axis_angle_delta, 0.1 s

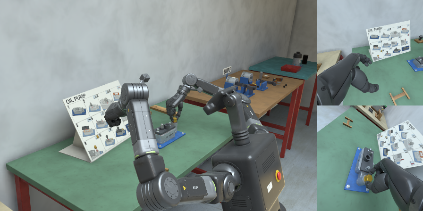R 574 -209 90, -1 -1 -100, 28 96 -1, 7, tips 14 32 124, 15 64 125, 6 43 72, -10 40 64, -21 39 58. L 457 331 260, 8 -50 -86, -99 -17 1, 70, tips 15 -4 125, 24 -89 126, 6 -89 126, -10 -40 66, -22 -39 60. Base. Camera -257 1145 714, 54 -78 -33, -81 -58 5

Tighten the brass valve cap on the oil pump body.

right position: 0.0 -0.1 0.0; rotation: 0.01 -0.02 -1.00 27.0; gripper: 0.0; thumb: 0.3 1.4 -0.4; index: 0.2 -1.5 -0.5; middle: 0.0 0.0 -0.3; ring: 0.0 0.0 -0.3; little: 0.1 0.0 -0.2
left position: 0.0 0.0 0.0; gripper: 7.0; thumb: 0.0 0.1 0.0; index: 0.0 0.0 0.0; middle: 0.0 0.0 0.0; ring: 0.0 0.0 0.0; little: 0.1 -0.1 0.0
base: 0.0 0.0 0.0
